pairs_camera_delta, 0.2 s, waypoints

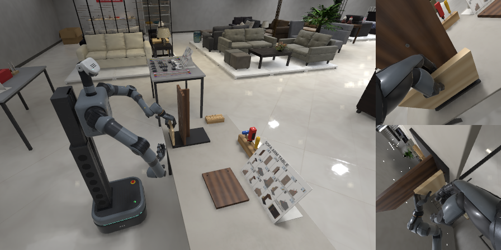R -211 160 1496, -5 -99 12, 34 9 94, 37, tips 17 20 123, 26 74 124, 6 74 124, -15 74 121. L -144 19 1646, 5 85 53, -98 13 -11, 11, tips 17 -34 123, 25 -61 125, 6 -61 124, -14 -60 120. Base. Camera 1799, -1 -83 -56

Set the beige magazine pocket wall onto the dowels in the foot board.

R: position x=+1 y=+0 z=+1 rotation rx=+0.0 ry=+0.0 rz=+0.1 grip=+1 thumb thumb_x=+0 thumb_y=+1 thumb_z=+0 index index_x=+0 index_y=+0 index_z=+0 middle middle_x=+0 middle_y=+1 middle_z=+0 ring ring_x=+0 ring_y=+0 ring_z=+0 | L: position x=-1 y=+10 z=+8 rotation rx=+0.0 ry=-0.3 rz=+0.5 grip=-10 thumb thumb_x=+6 thumb_y=-44 thumb_z=-27 index index_x=-2 index_y=+28 index_z=-13 middle middle_x=+0 middle_y=+14 middle_z=-7 ring ring_x=+1 ring_y=+7 ring_z=-3 | base forward=+0 left=+0 turn_left=+0.0
